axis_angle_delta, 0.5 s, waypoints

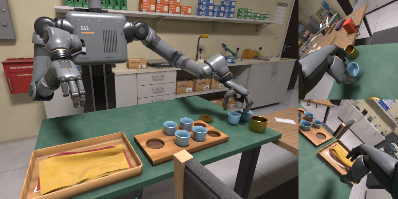R 434 -151 179, 0 0 -100, 99 17 0, 61, tips 17 8 124, 27 85 125, 6 86 125, -13 40 67. L 549 503 80, 0 1 -100, -71 -70 -1, 65, tips 16 -6 124, 27 -88 124, 6 -87 124, -13 -40 66. Base. Camera 1052 -159 381, -86 39 -34, 42 91 1

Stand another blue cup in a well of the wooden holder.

right position: 0.0 0.0 0.0; gripper: 6.2; thumb: 0.0 0.0 0.0; index: 0.0 0.0 0.0; middle: 0.0 0.0 0.0; ring: 0.0 0.0 0.0
left position: 0.0 0.0 -3.2; gripper: 6.5; thumb: 0.0 0.0 0.0; index: 0.0 0.0 0.0; middle: 0.0 -0.1 0.0; ring: 0.0 0.0 -0.1
